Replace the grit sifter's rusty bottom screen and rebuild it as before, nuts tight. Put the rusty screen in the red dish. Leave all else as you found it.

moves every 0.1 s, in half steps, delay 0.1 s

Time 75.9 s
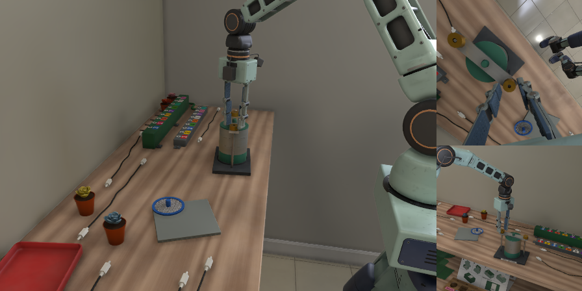C524 R514592509500600500567500426037e570485453

R500502500499612498500
R500502500500610500500
R500500500502612499500
R500500500502612499500
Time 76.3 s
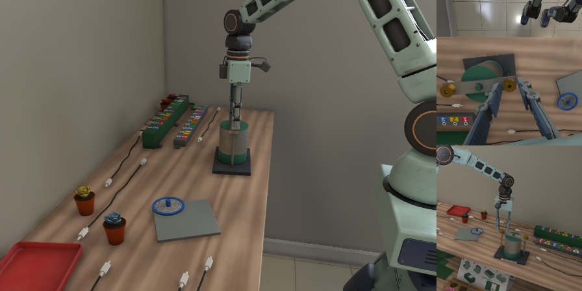C524 R514593509500600500490500401037e566485449

R500502500500612500500
R500502500499612498500
R500500500499612498500
R500500500500612500500
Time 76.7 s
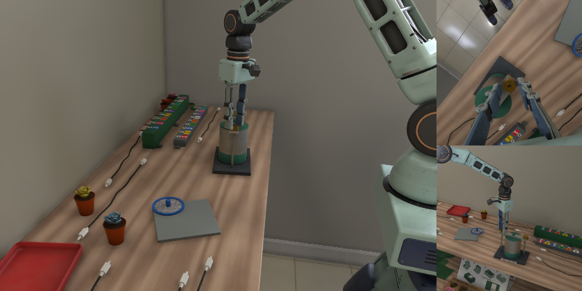C524 R514593509500600500419500441037e562486446

R500500500500610500500
R500500500500610500500
R500500500502610499500
R500500500502612499500
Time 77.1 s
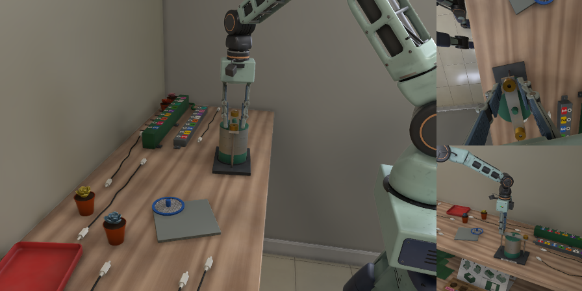C524 R514593509500600500402500521037e558487442

R500502500500610500500e472512479
R500502500499612498500
R500502500499610498500
R500500500500610500500
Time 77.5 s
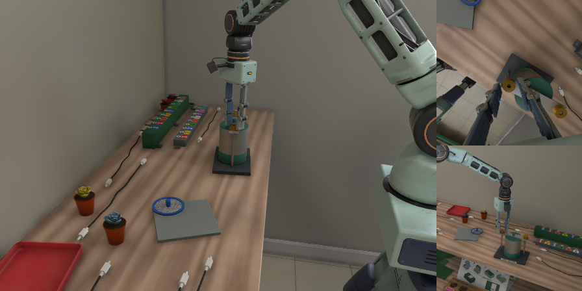C524 R514593509500600500450500587037e552490437

R500500500500612500500
R500500500502612499500
R500502500500610497500
R500500500500608500500
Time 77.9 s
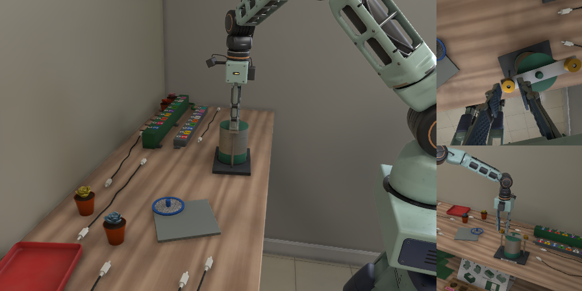C524 R514593509500600500532500595037e547493433

R501500502500602500500
R500500500500566500500
hold
hold
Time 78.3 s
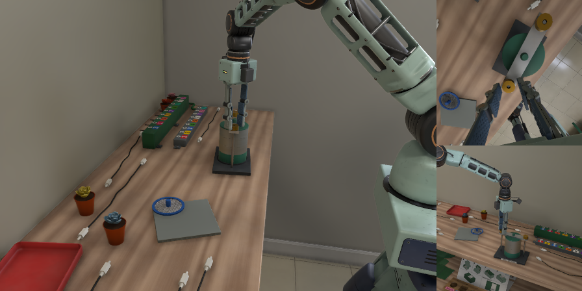C524 R513593509500600500579500561037e543496431

R501500502500500500481
hold
hold
hold
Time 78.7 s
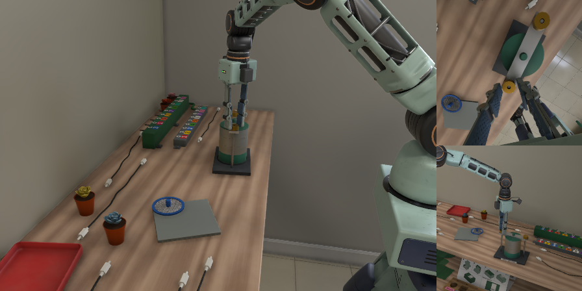C524 R513593509499600500580500560027e543496431

hold
hold
R503500500502492499500
R503500500502452499500
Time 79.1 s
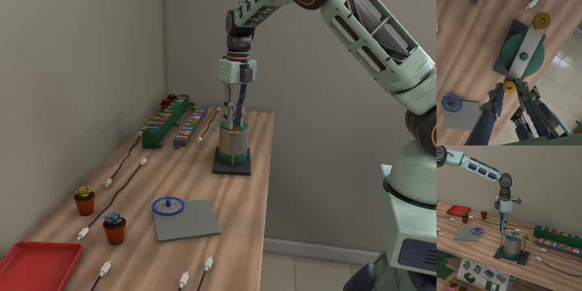C524 R513593509499600500579500561026e544495431

R503500500500412500500
R503500500499392498500
R503500500500390500500
R503500500500388500500
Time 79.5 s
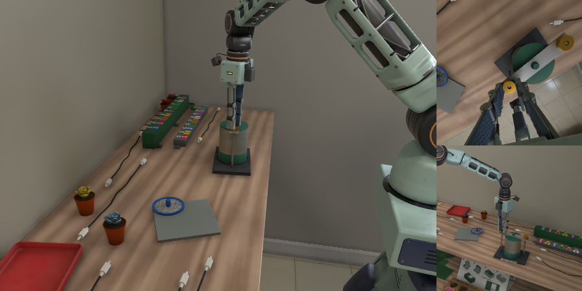C524 R513593509500600500527500596026e549492435

R503500500500386500500
R504500502500386500500
R504500502500388500500
R503500503500386500500
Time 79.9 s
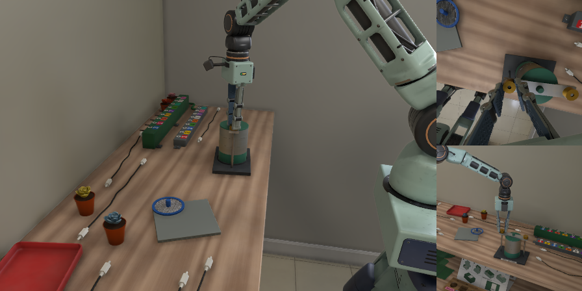C524 R513593509500600500446500584026e554489439

R503500503500388500500
R503500503500388500500
R503500503498386501500
R501500504498388501500
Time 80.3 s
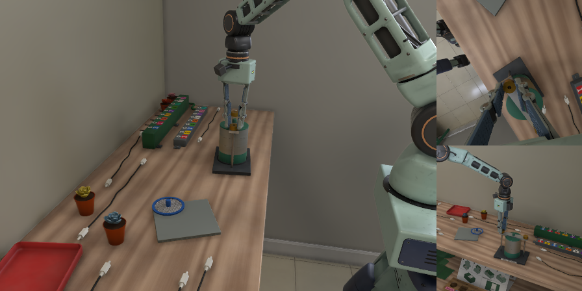C524 R514593509500600500401500516026e559487443

R501500504501388502500
R500500503501388502500
R500500503501388502500
R500500503498388501500
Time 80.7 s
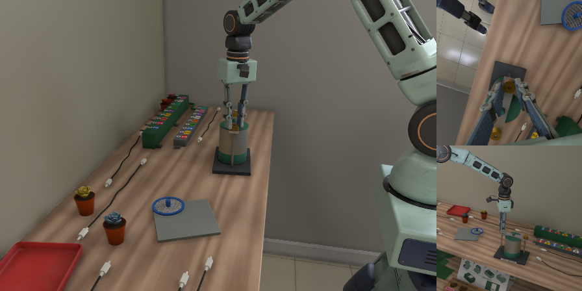C524 R514593509500600500422501438026e564486447

R500500503498388501500
R500500503500386503500
R498500501500386503500
R498500501498388501500
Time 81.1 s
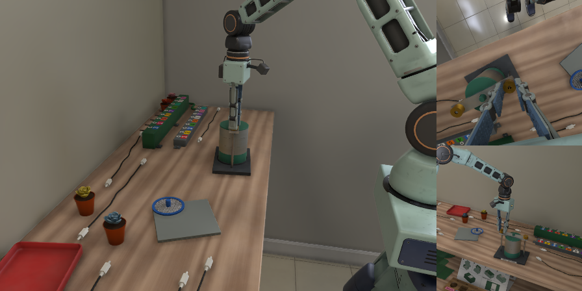C524 R514593509500600500495500400026e568485451

R498500501500390500500
R498498501498390501500e513500513
R499498498498390501500
R499496498501388502500
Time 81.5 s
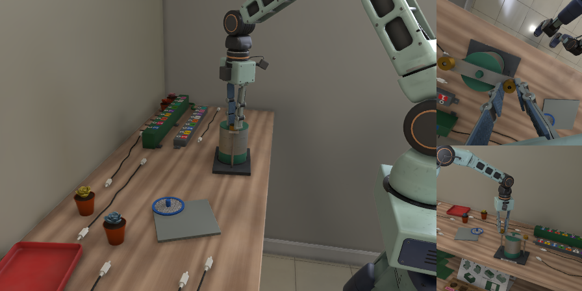C524 R514593509500600500570500429026e571485454

R499496498500388500500
R499494498498390501500
R500494497498386501500
R500492497498390501500
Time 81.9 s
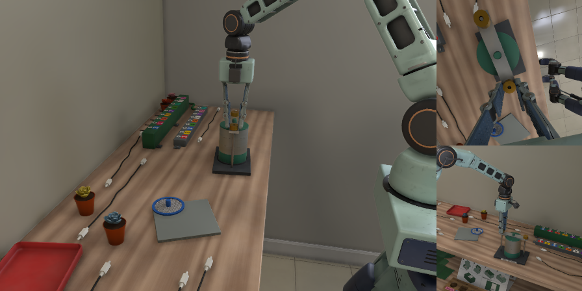C524 R514593509501600500600499505026e575486458

R502492499498396501500
R502492499498434501500
hold
hold
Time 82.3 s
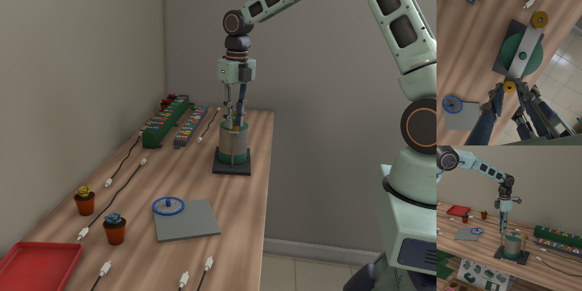C524 R513593509500600500579500561026e577487461

R502492499500500500500
hold
R502492499500502500511
hold
hold
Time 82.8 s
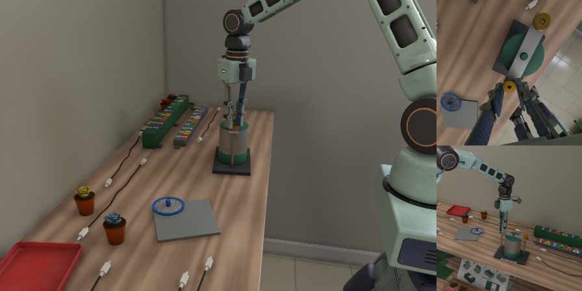C524 R514592509500600501579499561037e577486460

hold
R500502500500508500500
R502502499500546500500
R502502499500588500500
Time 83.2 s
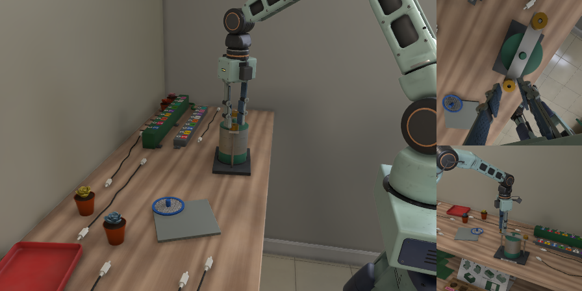C524 R514592509500600500588500548037e577486460

R500500500500606500500
R498500501500610500500
R500500500500612500500
R500500500499612498500
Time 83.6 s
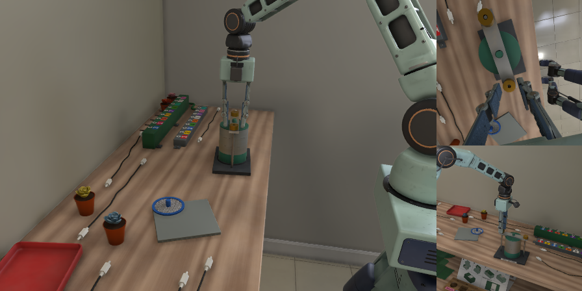C524 R514592509500600500595500468037e573485456

R500500500499608498500
R500502500502610499500
R500502500502610499500
R500500500499610498500
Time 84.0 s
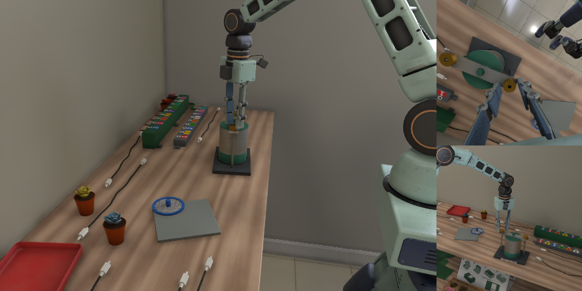C524 R514592509500600501541501409037e569485452

R500502500499612498500
R500502500500612500500
R500500500502610499500
R500500500502612499500
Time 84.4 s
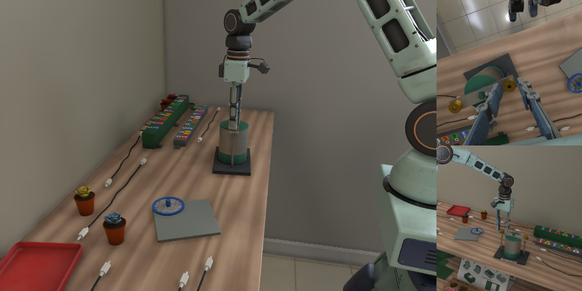C524 R514592509500600500459500409037e565485448

R500502500500612500500
R500500500500612500500
R500500500499610498500
R500500500500610500500
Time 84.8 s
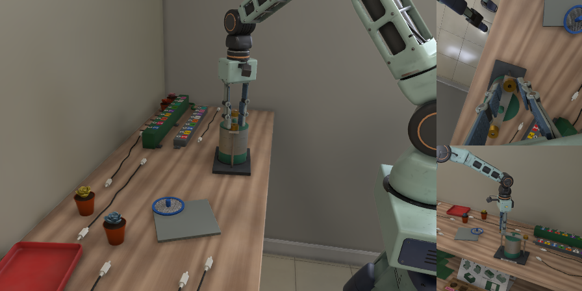C524 R514592509500600500405500469037e561486445

R500500500500610500500
R500500500500610500500
R500502500500612500500
R500502500499610498500
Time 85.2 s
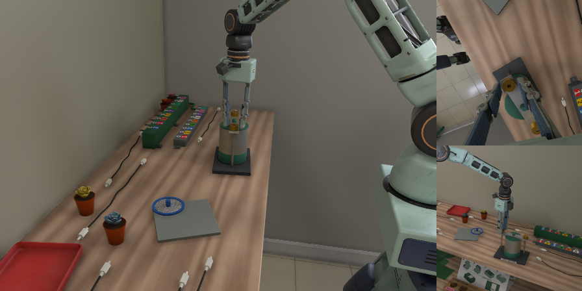C524 R514593509500600500414499551037e557488441

R500500500499610498500
R500500500502612499500
R500500500502612499500
R500502500500610500500
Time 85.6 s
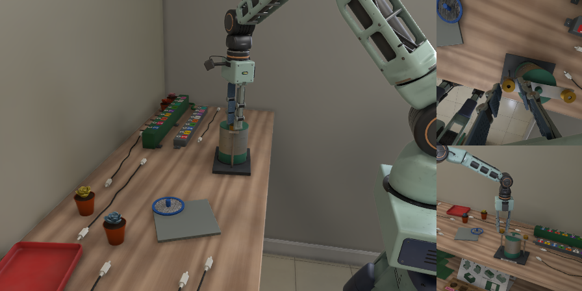C524 R514593509500600500480500598037e552490437

R501502502500610500500e469520479
R501500502499612498500
R499500498499612498500
R498502501502604499500
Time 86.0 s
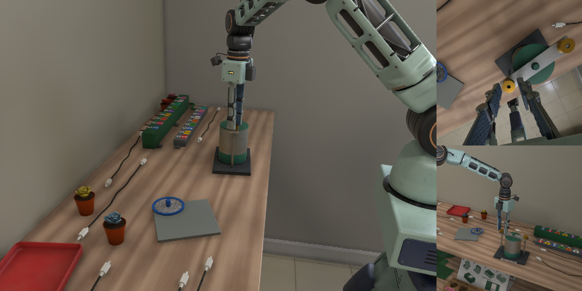C524 R514593509500600500559500581037e545494432

R500502500502566499500
hold
hold
R500500500500500500481
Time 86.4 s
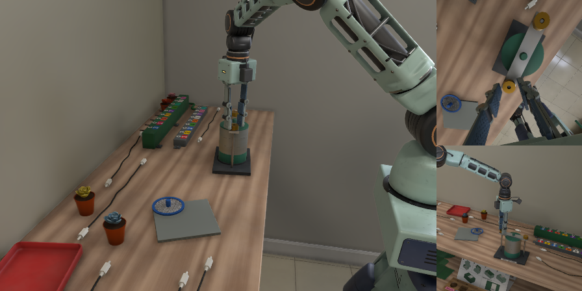C524 R514593509500600500580500561037e543496431

hold
hold
hold
hold
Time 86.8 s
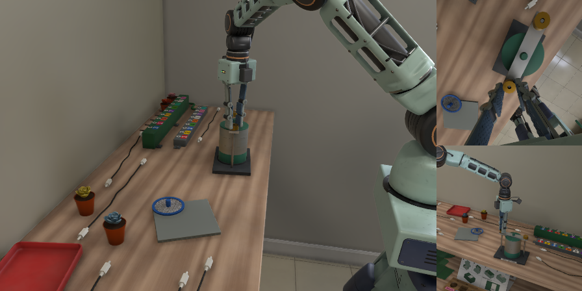C524 R513593509500600500580500560026e543496431

hold
R501500502500492500500
R501498502500452500500
R501498502500412500500
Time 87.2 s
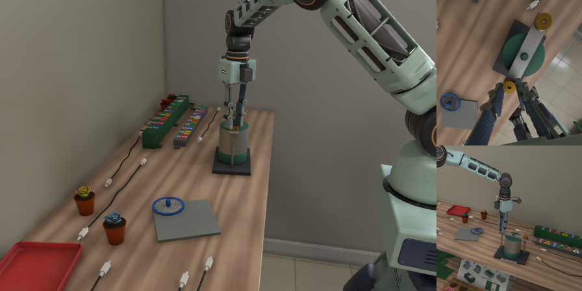C524 R513593509500600500570500572026e544495431

R503498500500392500500
R503496500500390500500
R503496500498388501500
R501494502498388501500
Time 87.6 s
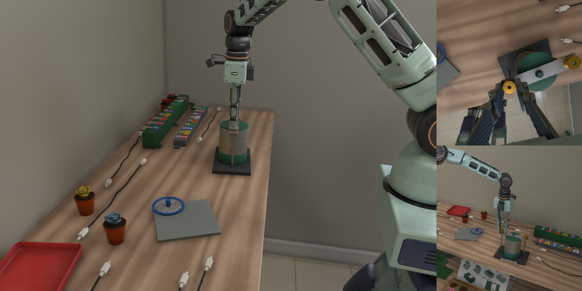C524 R513593509500600500495500600026e550491435

R501494502500388500500
R503494503500388500500
R503492503498390501490
R503492503498396501500
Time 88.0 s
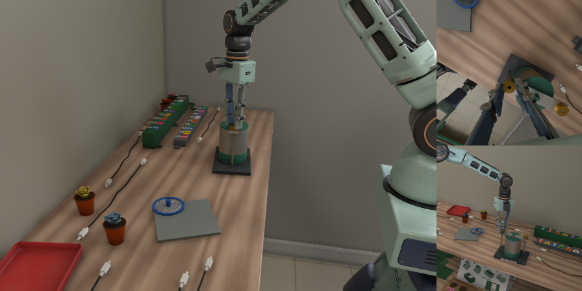C524 R513593509500600500423500564026e555488440

R503492503500434500500
R503492503501478502500
hold
hold
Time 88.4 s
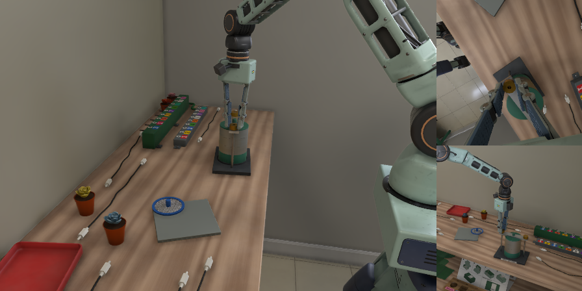C524 R514593509500600500408500538026e557487441

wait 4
R501492502500454500500
R501492502500408500500
R501492502501390502500
R500492503501390502500
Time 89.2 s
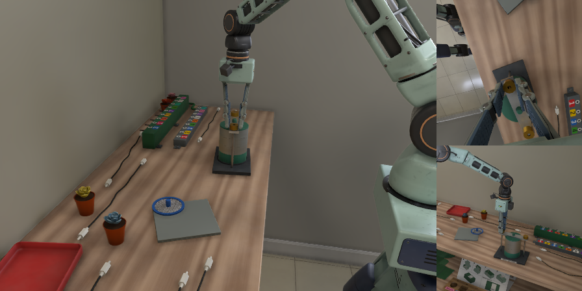C524 R514593509500600500400500495026e560486444

R500492503500388503500
R500492503500390503500
R500492503500388503500
R500492503500390503500
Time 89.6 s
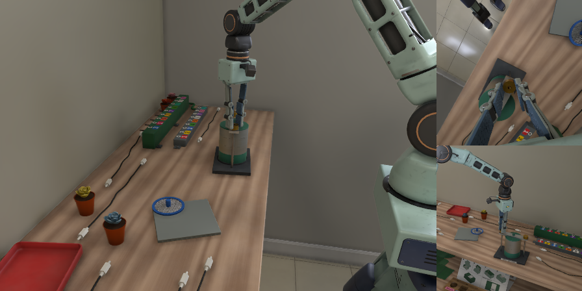C524 R514593509500600500437500423026e565486448

R498492501500388503500
R498492501500394503500
R498492501500434503500
R500500500500476500500
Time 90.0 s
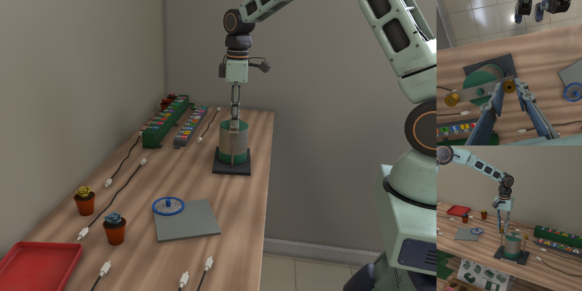C524 R514592509500600500509500400026e568485451

hold
hold
hold
hold
R497480497500506500500
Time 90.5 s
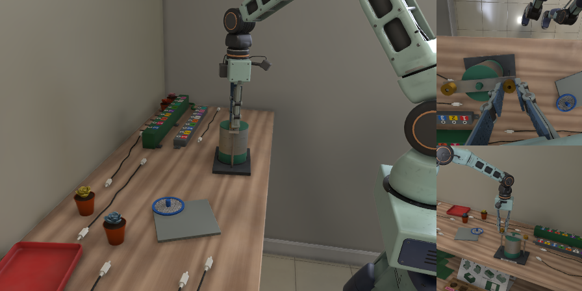C524 R514592509500600500513500401026e568485451

R491462495500512500500
R470462483500522500500
R450478471500532500500
R435494463500538500500
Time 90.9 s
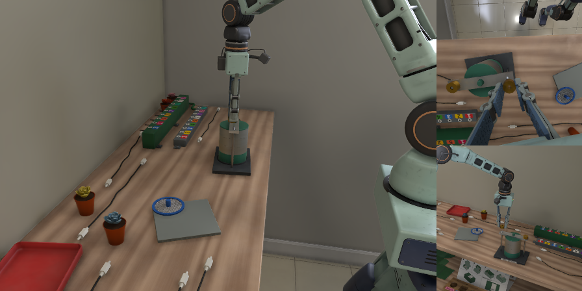C524 R509585507500600500500500400026e566485448

R432508463500538500500
R447536468500538500500
R462560480500538500500
R473574486500538500500
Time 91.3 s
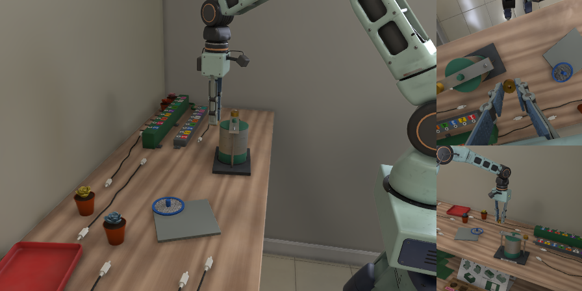C524 R497590499500600500471500404026e558489446

R476578486500538500500
R477580485501538502500
R478580487501538502500
R478580487500538500500
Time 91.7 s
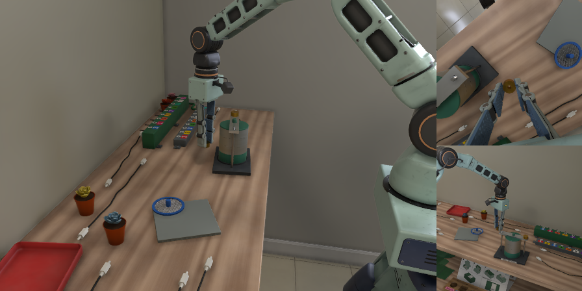C524 R491608496500600500445500416026e549497447

R481578490500536500500
R484574490500534500500
R491564495501530502500
R496540498501516502500
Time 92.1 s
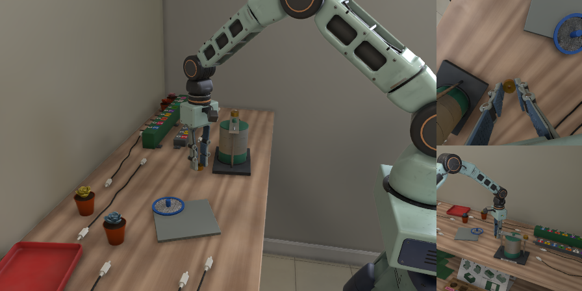C524 R487625494501600500425500434026e542505447

R499522498
R499514498
R500512500500500500500
R500508500
